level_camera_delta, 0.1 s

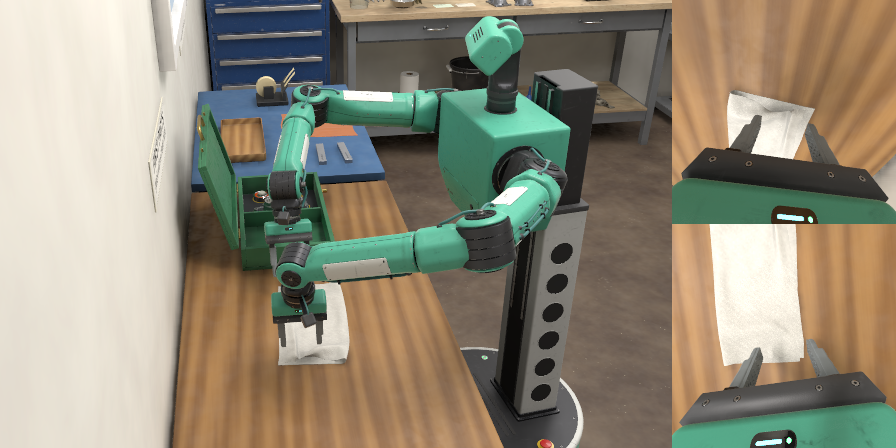R -119 1000 1600, 5 94 -33, -99 -1 -17, 65. L -83 1002 1327, 1 99 17, -100 2 -8, 65. Base. Camera 1064, 0 48 88, 100 1 0

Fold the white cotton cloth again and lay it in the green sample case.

R500491492501490501499 L508493502497530495500 B500500500
